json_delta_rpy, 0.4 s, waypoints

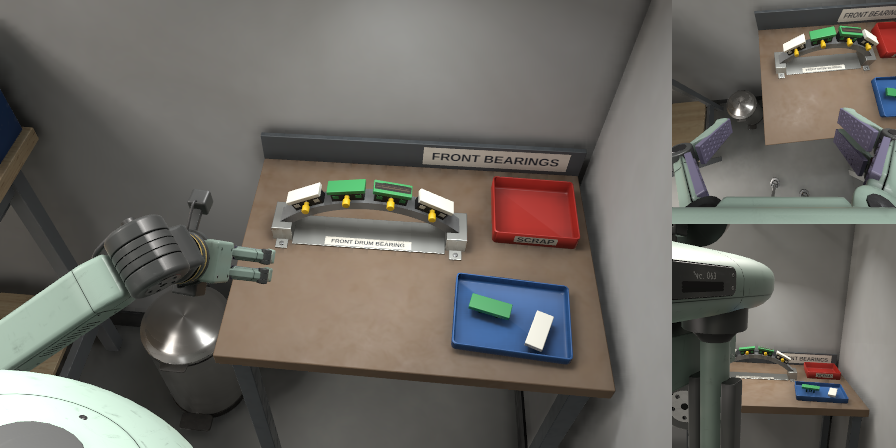R 527 203 1109, 57 18 -80, 31 -95 1, 120. Camera 156 -233 1837, 53 35 -77, 51 -86 -4

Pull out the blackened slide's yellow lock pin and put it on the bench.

{"arm": {"position": {"x": 140.9, "y": -46.6, "z": -32.5}, "rotation": {"roll": 3.2, "pitch": -8.8, "yaw": -0.8}}}
